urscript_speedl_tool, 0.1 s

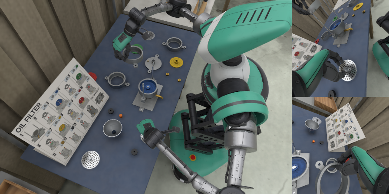R -113 811 727, 5 100 1, -86 5 -50, 0, tips 14 38 124, 24 50 126, 6 52 125, -10 42 56, -22 41 51. L 12 979 395, 0 100 0, 31 0 -95, 24, tips 15 -27 124, 24 -66 125, 6 -66 126, -10 -40 66, -21 -39 60. Base. Camera 1810, 0 85 52, 100 1 0

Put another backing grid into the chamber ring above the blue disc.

speedl(in_tool([0.185, -0.063, -0.107, 0.04, 0.05, 1.00]), a=5) # right
rq_move(255) # right
set_thumb([0.000, 0.000, 0.000]) # right
set_index([0.000, 0.000, 0.000]) # right
set_middle([0.000, 0.000, 0.000]) # right
set_ring([0.000, 0.000, 0.000]) # right
set_little([0.000, 0.000, 0.000]) # right
speedl(in_tool([0.000, 0.000, 0.000, 0.00, 0.00, 0.00]), a=5) # left
rq_move(192) # left
set_thumb([0.000, 0.000, 0.000]) # left
set_index([0.000, 0.000, 0.000]) # left
set_middle([0.000, 0.000, 0.000]) # left
set_ring([0.000, 0.000, 0.000]) # left
set_little([0.000, 0.000, 0.000]) # left
set_base([0.000, 0.000, 0.00])
